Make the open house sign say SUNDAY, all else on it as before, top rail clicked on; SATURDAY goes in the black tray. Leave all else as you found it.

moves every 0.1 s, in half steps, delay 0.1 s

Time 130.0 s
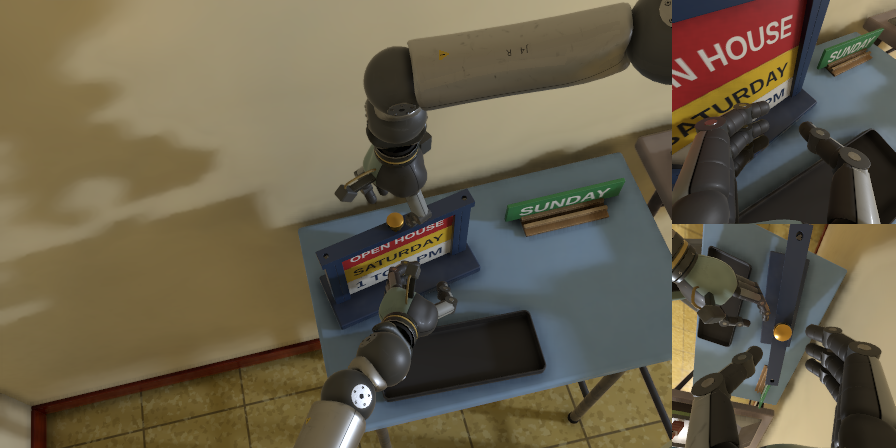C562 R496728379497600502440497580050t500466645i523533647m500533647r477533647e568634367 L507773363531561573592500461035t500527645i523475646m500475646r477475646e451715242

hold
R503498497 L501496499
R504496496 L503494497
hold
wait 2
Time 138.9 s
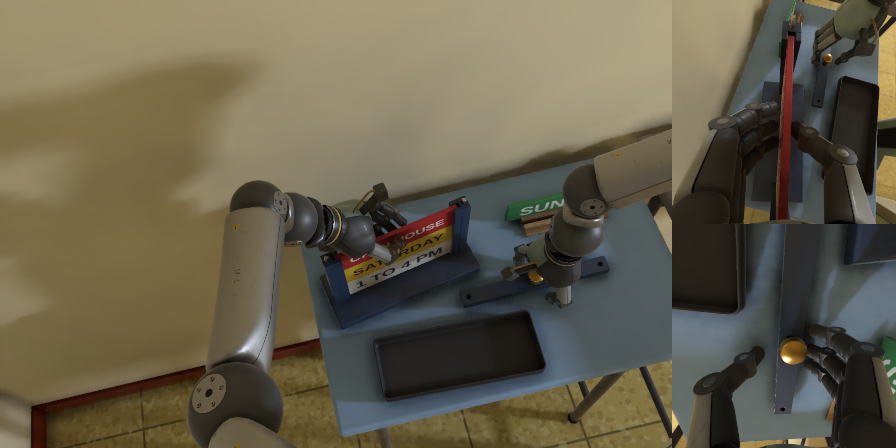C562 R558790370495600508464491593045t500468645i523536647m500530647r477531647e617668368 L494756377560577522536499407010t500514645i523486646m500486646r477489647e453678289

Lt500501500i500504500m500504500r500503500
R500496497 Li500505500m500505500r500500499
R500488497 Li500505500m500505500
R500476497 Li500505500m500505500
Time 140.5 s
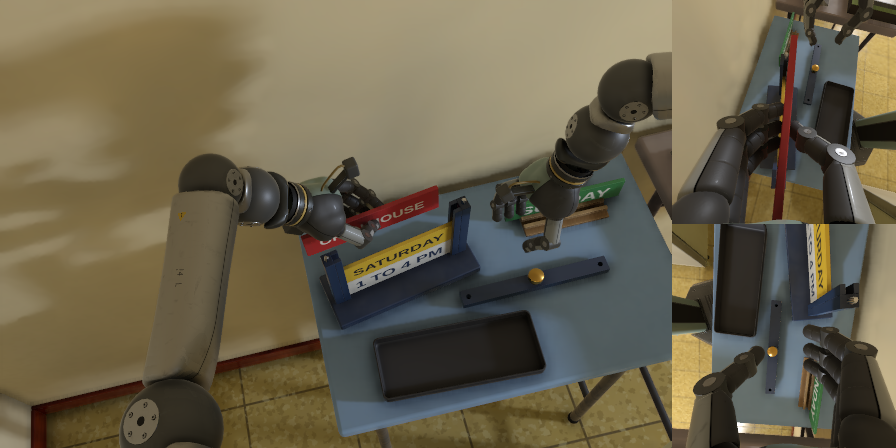C562 R542744375467594491464496593045t500468645i523530647m500530646r477530647e633649366 L483731372560577522536499407002t500512644i523492646m500492647r477492646e439668282

R412470505490498518500e453500517 L404498458e467470474
R409486503492500515500e440506519 L407500458r500513494e473470476
R409500500494500513500e432514520 L405498459e479468481
R409508497494500510500e426520517 L407498458e484466488
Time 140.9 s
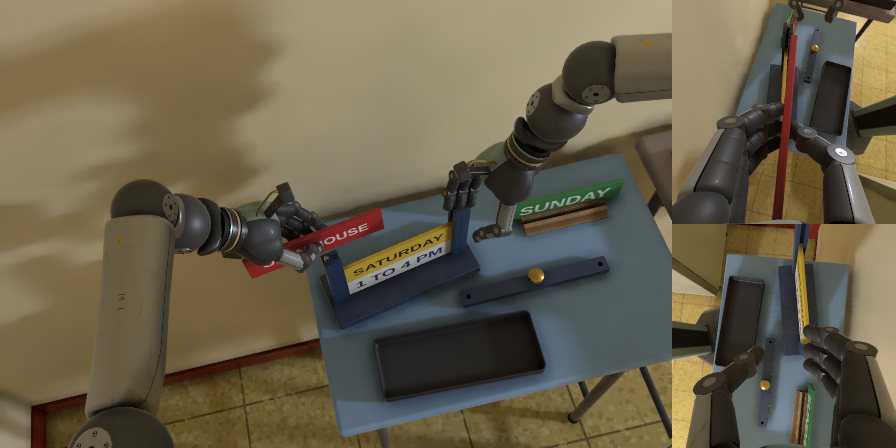C562 R522739377456588484463498593045t500468645i523530647m500530646r477530647e624649369 L461731363560577522537499407002t500512644i523492646m500492647r477492646e430662275

R408510499495500509500e421522513 L407498458e488466492
R408512499496500510500e421522511 L408498456e494468500
R416510498498500509500 L415498460e502472510
R429508496496500507500 L426498466e508472518
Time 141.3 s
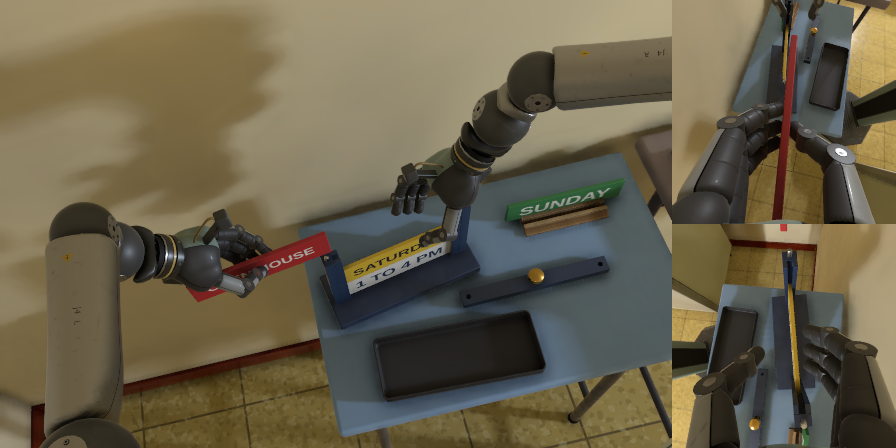C562 R501741377450584480463500593045t500468645i523530647m500530646r477530647e608653372 L440731355560576523537499407002t500512644i523492646m500492647r477492646e426655271

R452504497498500506500 L449500473500502500500e511480521
R473502500 L472496483e514490520
R490500499500500503500 L491496489e512498516
Le508500512
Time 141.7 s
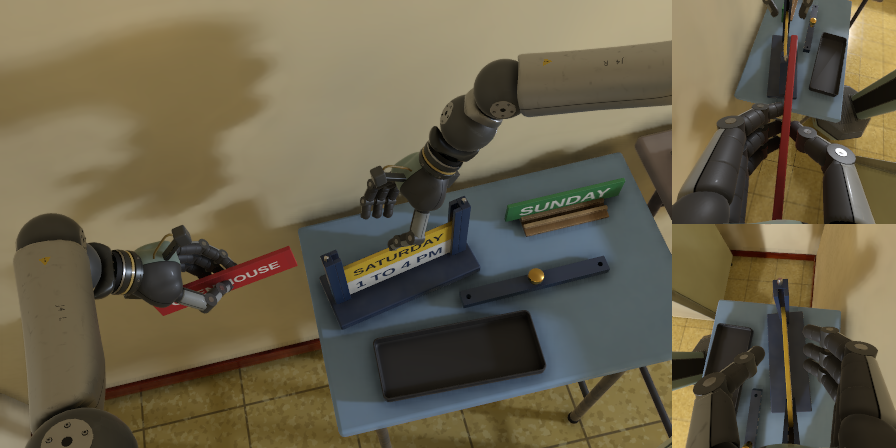C562 R491742377447582478462500593045t500468645i523530647m500530646r477530647e598656373 L429731351561576522536499407002t500512644i523492646m500492647r477492646e427650272

hold
hold
L503500497
hold
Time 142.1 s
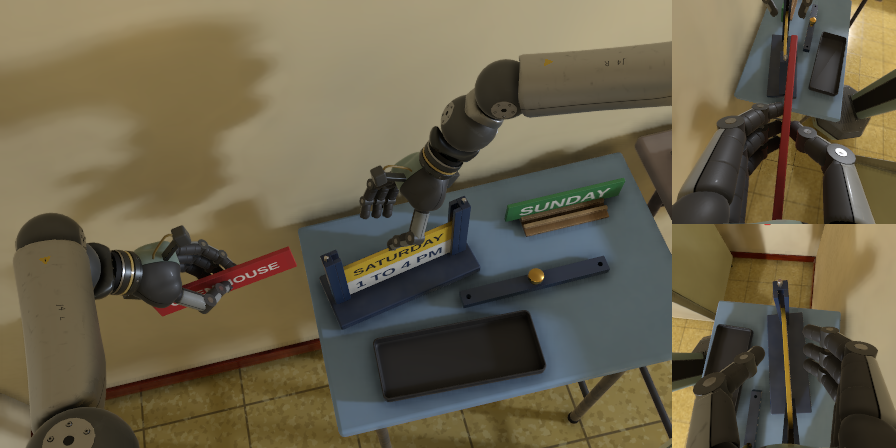C562 R491742377447582478462500593045t500468645i523530647m500530646r477530647e598656373 L429731350561576522536499407002t500512644i523492646m500492647r477492646e427650272

R501506499t500503500i500496500m500497500r500496500
R501516499t500505500i500495500m500495500r500495500 Lt500477488m500514493r500514493
R500534497i500495500r500495500
R499554499501500501500t500505500i500495500m500495500r500495500
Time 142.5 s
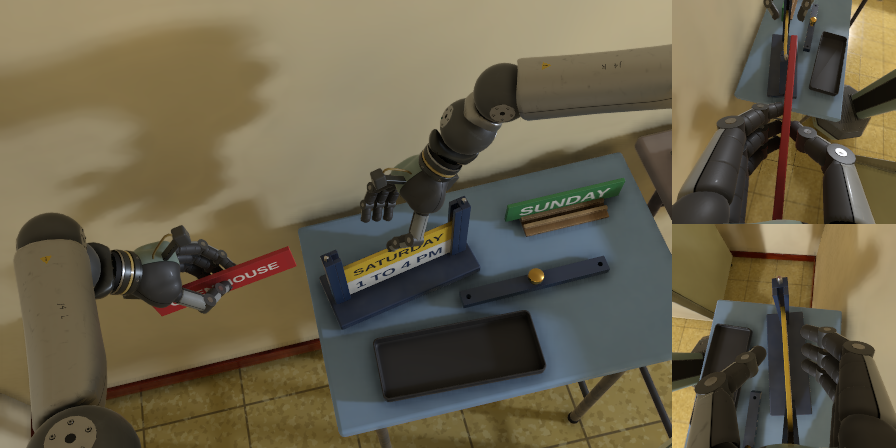C562 R491745377447582478462500593039t500471645i523527647m500527646r477527647e598657372 L429731351561576522536499407002t500512644i523492646m500492646r477492646e427650272

R500562497t500505500i500495500m500495500r500495500
R501558499t500505500i500495500r500495500
R503552500t500505500i500495500m500495500r500495500
R503550497t500505500i500495500m500495500r500495500
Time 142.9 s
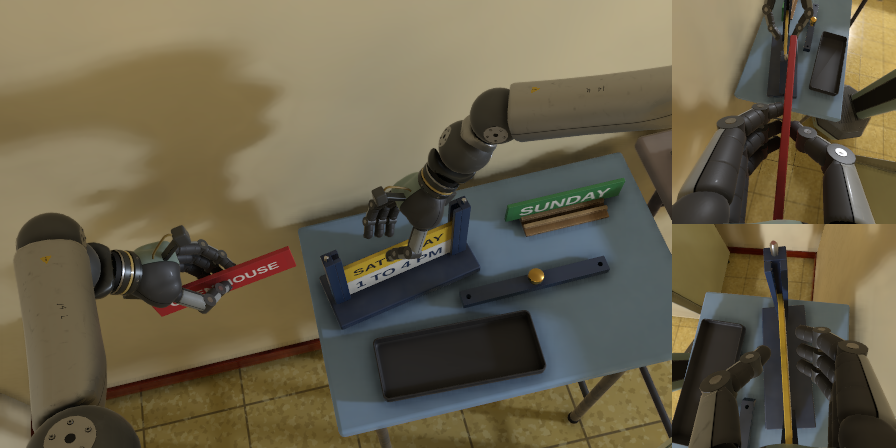C562 R491758377447582478462500593029t500476645i523521647m500522646r477521647e595664371 L429731351561576522536499407002t500512644i523492646m500492646r477492646e427650272

R501544496t500505500i500495500r500495500e477522493
R501534499501500501500t500505500i500495500m500495500r500495500
R501522499t500505500i500495500m500495500r500495500
Rt500505500i500495500r500495500
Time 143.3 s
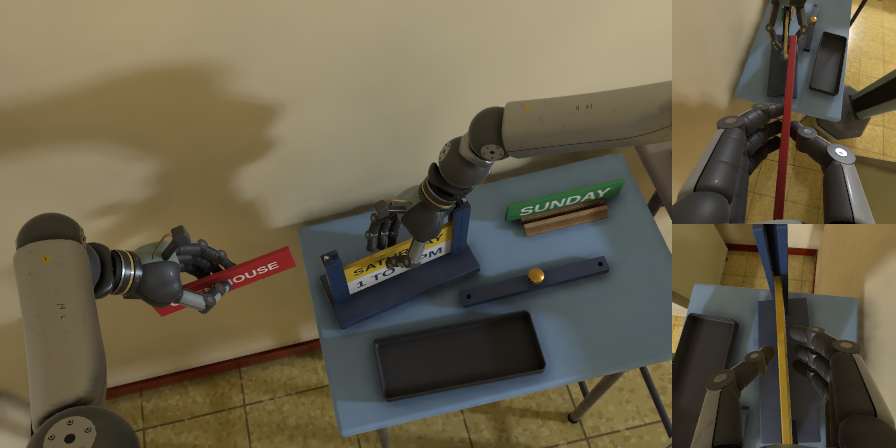C562 R491767377446582479462499593018t500481645i523515647m500517646r477516647e592669370 L429731351561576522536499407002t500512644i523492646m500492646r477492646e427650272

Rt500505500i500494500m500495500r500495500
R503496500500500500500t500505500i500494500m500495500r500495500
Rt500505500i500494500m500495500r500494500
R501498499t500499500i500497500m500495500r500494500
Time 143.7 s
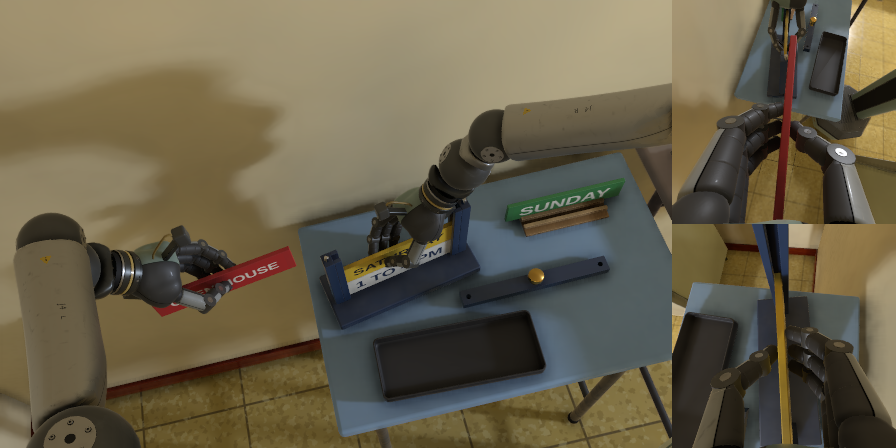C562 R491768377446582479462499593008t500486645i523510647m500511647r477510647e592670369 L429731350561576522536499407002t500512644i523492646m500492646r477492646e427650272

Rt500499500i500499499m500495500r500499500
Ri500500499m500495500r500500499
Rt500507497i500495498m500498499r500496498
Rt500517493i500490497m500494497r500490496
R503494497t500525487i500486494m500489494r500486494
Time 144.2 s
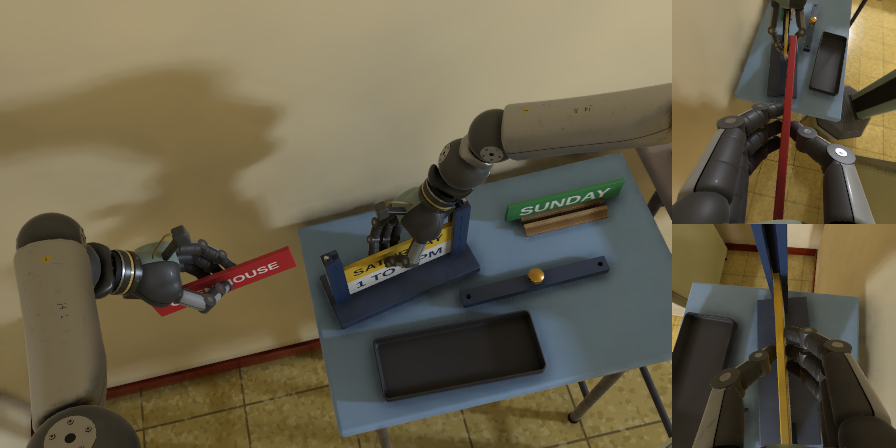C562 R491768377446582479462499593005t500486645i523508647m500508647r477508647e592670369 L429731351561576522536499407002t500512644i523492646m500492646r477492646e427650272

R503482497t500526486i500485493m500487493r500485493
R501462499
R501440499m500488494
R503422497
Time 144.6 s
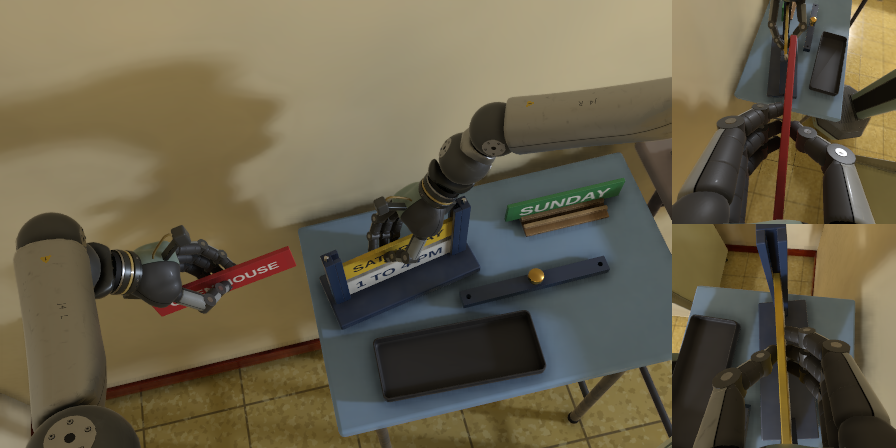C562 R491762377446582479462499593002t500487644i523507647m500507646r477507646e593668370 L429731351561576522536499407002t500512644i523492646m500492646r477492646e427650272

R501410499e511448512
R501408499 Lt500478489i500514494r500514493
R501416499
R500432497
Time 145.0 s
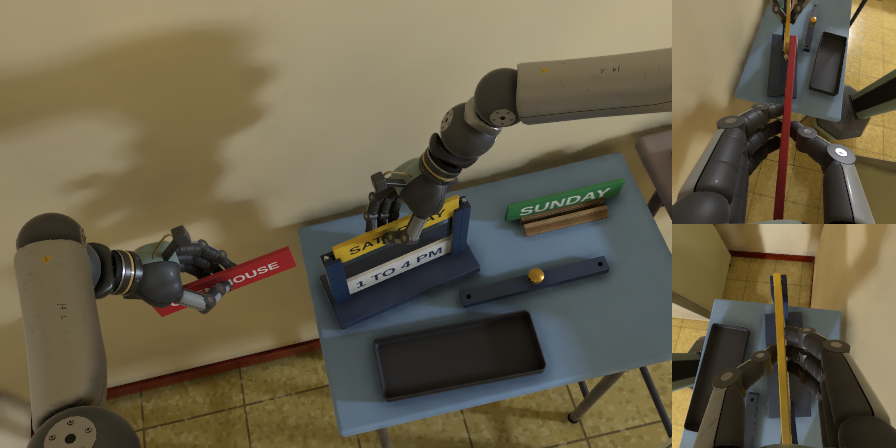C562 R491744377446582479462499593002t500488644i523507647m500507646r477507646e598658372 L429731350561576522536499407002t500512644i523492646m500493646r477493646e427650272

R501454499
R501474499
hold
hold
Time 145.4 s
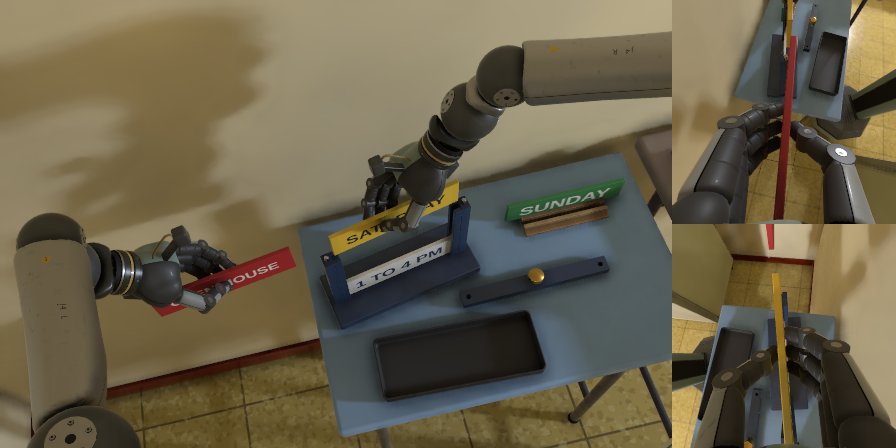C562 R491735377446582479462499593002t500488644i523507647m500507646r477507646e600653373 L429731351561576522536499407002t500512644i523493646m500493646r477493646e427650272

hold
hold
R508498485501500501500
R514498469506502502500
R525504447514506505500
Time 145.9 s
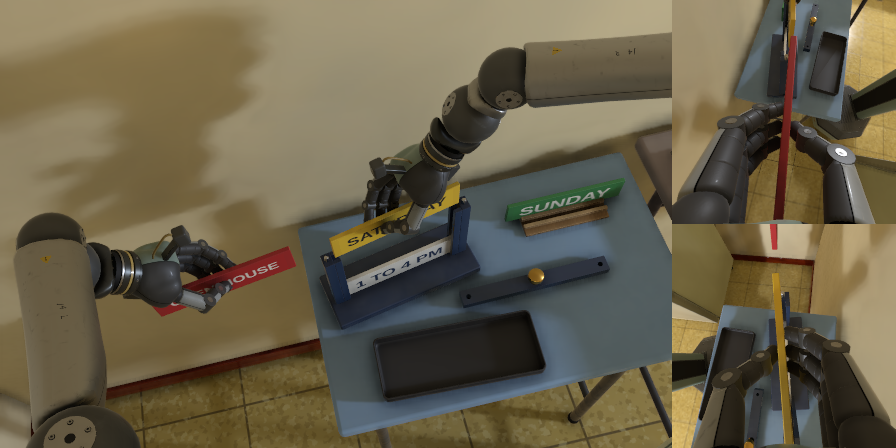C562 R492735375446581479462498593002t500488644i523507647m500507646r477507646e601653373 L429731351561576522536499407002t500512644i523493646m500493646r477493646e427650272

R534514428522508506500e548512494
R542530419526510507500e545522492
R543546421529512510500e539534489
R542562428530512511500
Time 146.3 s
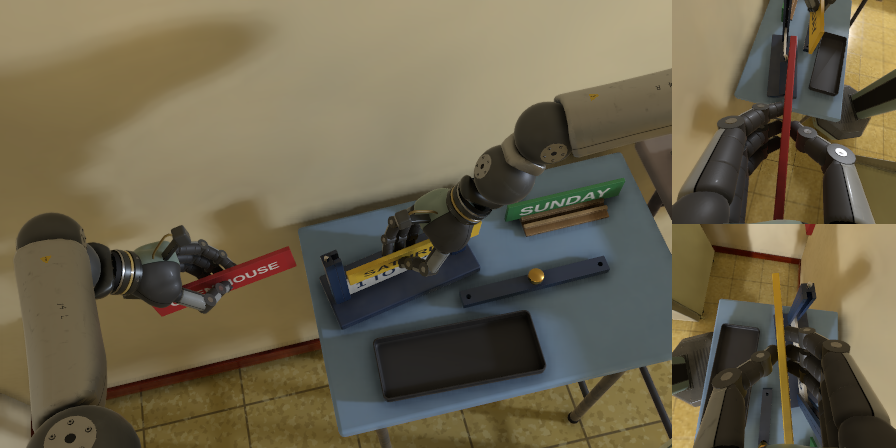C562 R499741361441581497469481593002t500488644i523507647m500507646r477507646e611656372 L429731350561576522536499407002t500512644i523493646m500493646r477493646e427650272

R539568441530512511500
R536572447532514509500 L503498497
R538574448532514509500
R534572453527512508500t500524487i500484492e520602453
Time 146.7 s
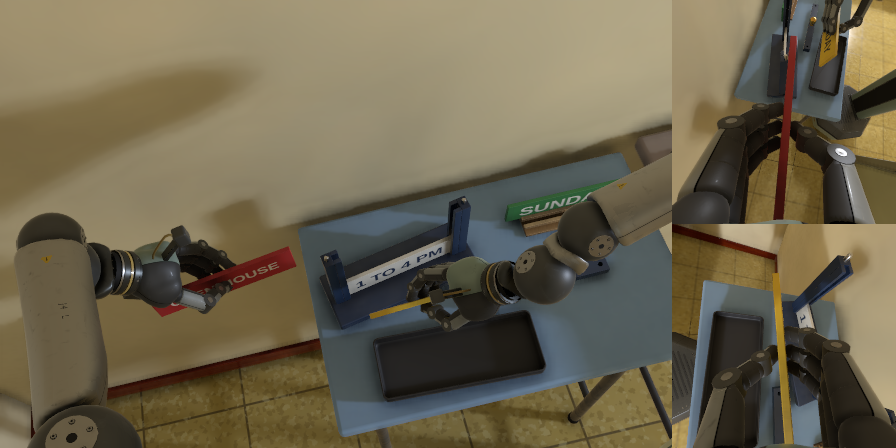C562 R507756348436574521480458588002t500488644i523507647m500507646r477507646e618670367 L429731351561576522536499407002t500512644i523493646m500493646r477493646e427650273

R530570463525510508500e519610439
R525570472522508506500e509604436
R519570482517506505500
R509568492514504505500
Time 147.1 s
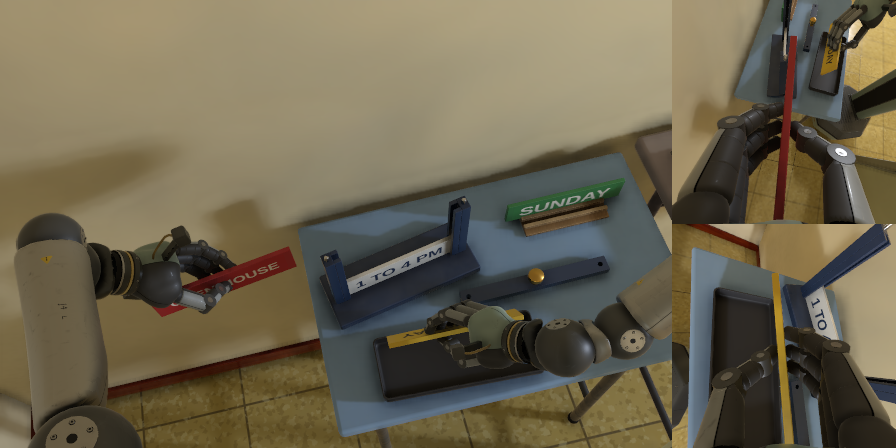C562 R513771341436567537487443581002t500488644i523507647m500507646r477507646e621692356 L429731350561576522536499407002t500512644i523493646m500493646r477493646e427650273

R501560501510502504500
R499550501506500502500
R500536500504500501500
R503522500
